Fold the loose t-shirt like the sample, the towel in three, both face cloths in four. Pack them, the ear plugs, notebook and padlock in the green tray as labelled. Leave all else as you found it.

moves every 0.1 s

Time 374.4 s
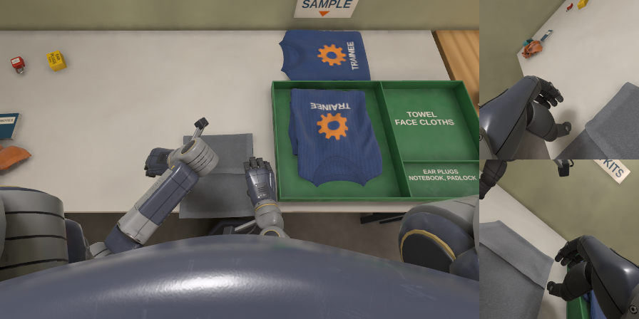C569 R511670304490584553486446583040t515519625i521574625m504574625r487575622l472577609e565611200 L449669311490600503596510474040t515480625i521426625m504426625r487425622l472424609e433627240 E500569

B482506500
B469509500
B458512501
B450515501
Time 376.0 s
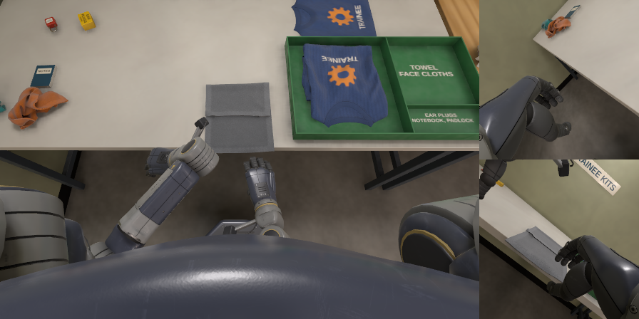C569 R511671304490584553486446583040t515519625i521574625m504574625r487575622l472577609e565611199 L449669311490600503596510474040t515480625i521426625m504426625r487425622l472424609e433627239 E500569

hold
hold
R500504499e500505500 L500504499e500505500
R501513501e500513500 L500512500e500513500
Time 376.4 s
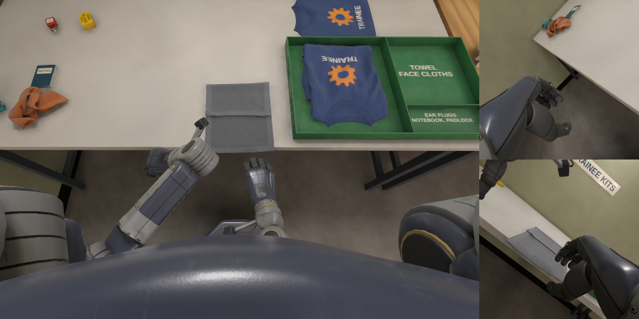C569 R511670305490584553486446583040t515519625i521574625m504574625r487575622l472577609e565611201 L450669312491600503596510474040t515480625i521426625m504426625r487425622l472424609e434627241 E500569

R501520501e500519500 L500520501e500519500
R500522500e501521501 L501522500e500521500
R500521499e501521501 L501521499e500521500
R500516499e499519498 L500517499e500520500
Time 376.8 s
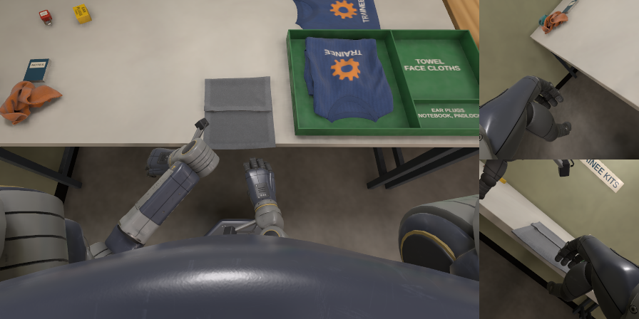C569 R511671304490584553486446583040t515519625i521574625m504574625r487575622l472577609e565611200 L450670311490600503596510474040t515480625i521426625m504426625r487425622l472424609e434627240 E500569

R500508499e499511498 L500509499e500512500
Re499503499
hold
L500500500
hold
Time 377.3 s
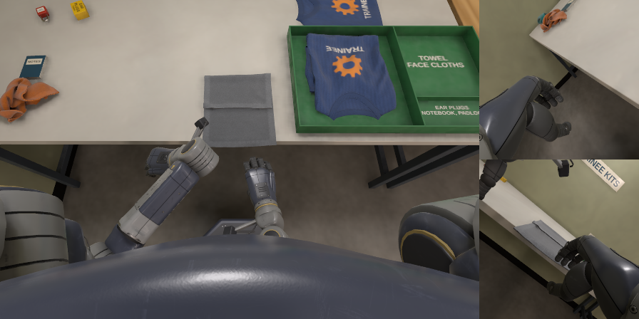C569 R511670305490584553486446583040t515519625i521574625m504574625r487575622l472577609e565610200 L450669311491600503596510474040t515480625i521426625m504426625r487425622l472424609e434627240 E500569

Lm500499500l500499500
R501500500501500500500 L502499499501502501500
R503500501t500499500i500501500m500501500l500501500 L504498499502505502500t500501500i500499500m500499500r500499500
R505501503502501500500 L506498499503509504500
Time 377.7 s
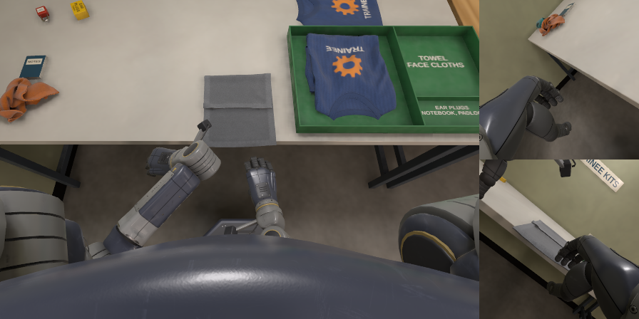C569 R512670305490583554486445582041t515519625i521575625m504575625r487575622l472577609e566611200 L451668311488599506594513469041t515481625i521425625m504425625r487425622l472423609e432626240 E500569

R506501504504501501500i500501500r500501500 L508497499504512505500t500501500m500499500l500499500
R506501504505501501500t500499500i500501500m500501500l500501500 L509497499504513506500t500501500i500499500r500499500
R506500504504501500500t500498500r500501500 L510497499505514506500t500501500
R507501503504501500500i500501500m500501500r500501500l500501500 L510498499505514506500t500502500i500499500m500499500r500499500l500499500
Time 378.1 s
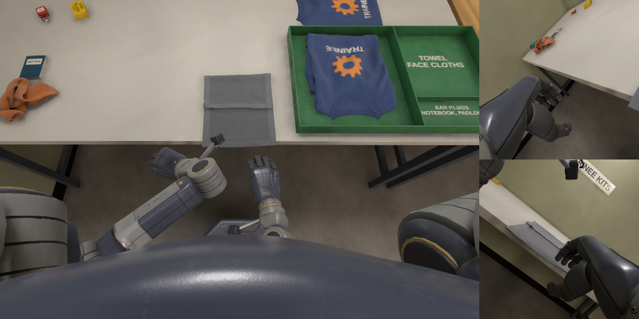C569 R514671307491580560488440579043t515518625i521576625m504576626r487576622l472578609e569612203 L454667312482597516584524452043t515482625i521424625m504424625r487424622l472422609e427625241 E500569

R506501504504500501500i500501500m500501500l500501500 L509499499505514506500
R506501504504500501500t500499500i500501500m500501500r501502500l500501500 L509499500505514506500t500502500i500499500m500499500r500499500l500498500
R506501504504501500500i500501500m500501500l500501500 L509499500504514506500i500499500m500499500r500499500
R506502504504501500500t500499500i500501500m500501500l500502500 L510499500504513506500i500498500m500499500r500498500
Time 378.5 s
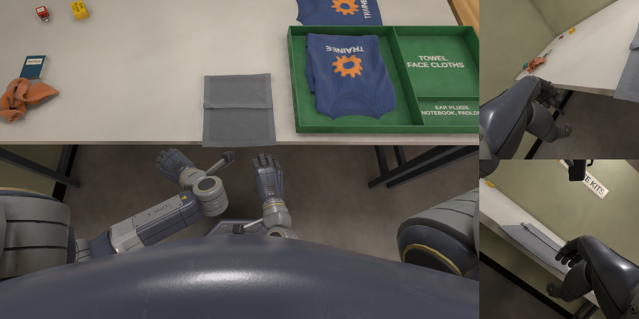C569 R517671309491576565489435575046t515517625i521577625m504577626r488578621l472579609e573613206 L458667312477594526570535437046t515484625i521423625m504423625r487423622l472420609e421623243 E500569

R506502504504501500500i500501500r500501500 L510500500505513506500i500499500m500499500
R506501504504501501500t500498500i500502500m500501500 L509500500505514506500t500501500i500499500m500499500l501499500e488495509
R506502504504501501500 L509500500505514506500i500499500m500499500
R505502504504501500500m500502500r500501500l500501500 L509500500505514506500t500502500i500498500m500498500r500499500l500498500
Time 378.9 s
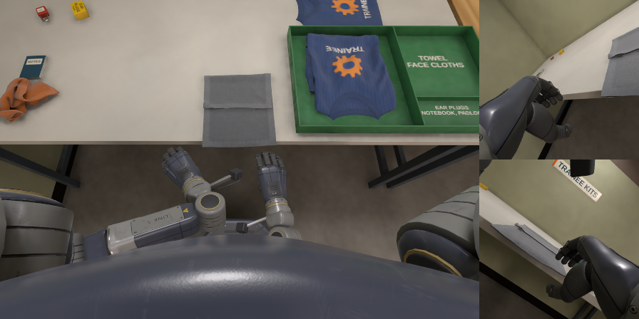C569 R520672311491572569490430571049t514515625i521579625m504578626r488579621l472581609e575615209 L462667313475589539551546427048t515484625i521422625m504422626r487421622l473419609e417621246 E500569

R505502504504501500500i500501500 L510501500505514505500i500499500m500499500l500499500e493496499
R505501504505501501500t501499500i500501500r500502500l500501500 L510502500507513504500i500499500m500499500r500498500l500499500e494496498
R505502503505500501500l500501500 L509502500509512503500t500501500i500499500m500499500l500499500
R505503503504500500500t500498500i500501500m500501500l500501500 L510503500510512502500t500501500
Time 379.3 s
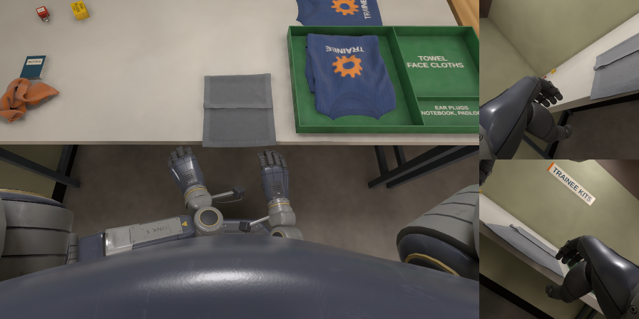C569 R522673313491566574491425566051t515514625i521580625m504580626r488580621l472582609e575616212 L467667314479582553534557425051t515486625i521420625m504420626r487419622l473418609e414620247 E500569

R505503504504501500500i500501500r500501500l501501500 L509504501510512502500t500501500i500499500m500499500l500499500
R505502505504500501500i500501500m500501500r500501500l501501500 L509505502510513502500t500502500i500499500m500499500r500499500l500499500e495498503
R505503504504500501500t500499500i500501500m500501500r500501500l500501500 L509506503510512502500i500499500m500499500l500499500e497499499
R505503504505500500500t500499500i500502500m500501500r500501500l500501500 L509507503509512501500i500499500m500499500r500498500l500499500e499499500
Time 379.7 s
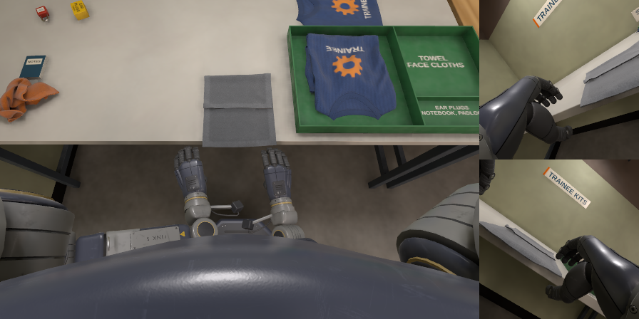C569 R524674316490562578492421561053t515513625i521581625m504581626r488581621l473583609e576618215 L471669315488572568518569430053t514488625i521419625m504419626r487419622l472416609e412619248 E500569

R505503504505501500500m500501500r500501500l500501500 L510508504509512501500t501501500i500498500m500498500l500499500e500500501
R505504504504501501500t500499500m500501500r500501500l500501500e501505511 L509509504510512502500l500499500e502502498
R504504504504500501500t500498500i500501500m500502500r500502500l500501500e503505513 L509509505510512502500t500501500r500499500l500499500e505503496
R504504504504500500500l500501500e501504512 L509510505510513502500t500501500i500499500l500499500e506503500
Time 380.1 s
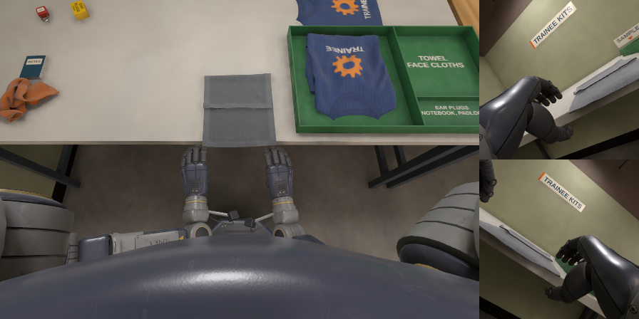C569 R526675318490556582493417556056t515511625i521582625m504582626r488583621l472585609e576620219 L476673318500561579503579439056t515488625i521418625m504417625r487417622l472415609e413619247 E500569

R504505504504501500500i500501500l500501500e500505511 L510510505510513502500t500501500m500499500l500499500e507504502
R504504504504501501500 L508509504508510501500t500501500e507504502
R503502503503500501500 L506507503506507501500
L504504501504505501500
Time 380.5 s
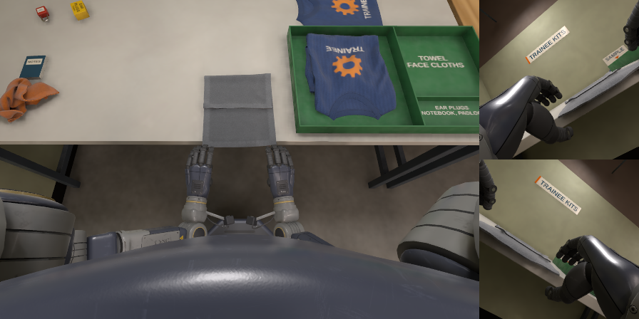C569 R527677320490552585494414551058t515511625i521583625m504583626r488584621l472586609e576622223 L480677320511552585493585448057t515489625i521417625m504417625r487417622l472414609e416621248 E500569

L501501500
R500500499
hold
Rt500501500i500499500m500499500r500499500l500499500 Lt500499500i500501500m500501500l500501500
R500500502 L500500502
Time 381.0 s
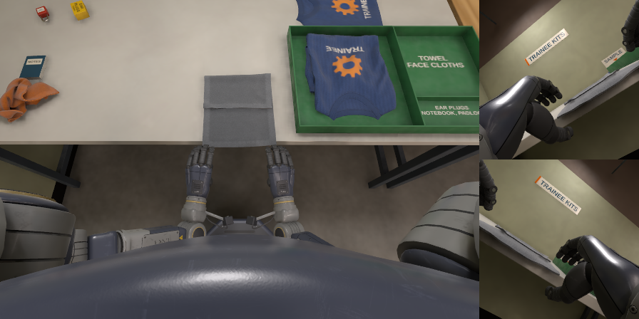C569 R527677320490552585494414552057t515511625i521583625m504583626r488583621l472585609e576622223 L480677320511551585493586449057t515489625i521417625m504417625r487417622l472415609e417621249 E500569

R501501506i500498500m500498500r500498500l500499500 L500500506i500502500m500502500r500502500l500502500e503501496
R501501511t500504499i500498500r500498500l500498500 L500501510t500497500i500502500l500502500e504502495
R500502515501500500500t500501500i500499500r500499500 L500502514t500500499i500501500r500501500
R500502517t500502500i500498500m500498500r500497500l500497500 L500502516t500498500i500501500m500501500r500503500l500503500
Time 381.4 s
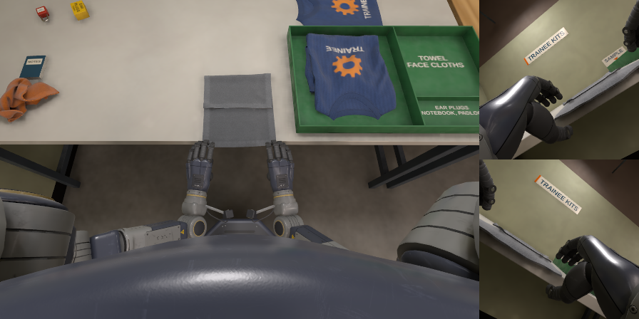C569 R528678325490551585494414551053t515513624i521581625m504581626r488581621l472583609e574623226 L480677326511552585493586449054t515487624i521419625m504419625r487418622l472417609e418622248 E500569

R500502517t501510499i500493500m500496499r500495500l500496500 L500502516500500499500t500489499i500507500m500504500r500505500l500504500
R500502516t500504500i500496500m500496500 L500502516t500495500i500504500m500505500
R500502516t500507500i500496500m500497500r500497500l500497500e496504512 L500502516t500493499i500504499m500503499r500503500l500503500e510504495
R500501514t499498500i500499500m500499500r500499500l500499500e497503511 L500501513t500501500i500501500m500501500e510504493
